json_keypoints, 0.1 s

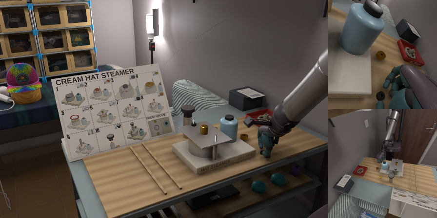R 443 -68 13, 3 -1 -100, 84 -54 3, 16, tips 17 25 106, 17 69 108, 6 44 74, -10 40 66, -21 39 59. Base. Camera -161 690 586, 79 -47 -40, -52 -85 -2
{"arm": {"points": [439.6, -66.3, 132.7, 428.0, -58.3, 12.2, 458.2, -77.9, 13.3], "thumb": [17.1, 25.2, 106.4], "index": [17.2, 68.8, 107.8], "middle": [6.2, 43.6, 74.3], "ring": [-10.2, 40.0, 66.3], "little": [-21.1, 39.4, 59.4]}, "base": [0.0, 0.0, 0.000]}

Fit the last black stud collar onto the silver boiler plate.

{"arm": {"points": [439.3, -66.6, 125.4, 427.7, -58.7, 4.8, 457.9, -78.2, 6.0], "thumb": [17.6, 24.8, 106.4], "index": [17.1, 69.2, 107.9], "middle": [6.2, 43.6, 74.4], "ring": [-10.3, 39.9, 66.2], "little": [-20.9, 39.5, 59.1]}, "base": [-0.1, 0.0, 0.000]}
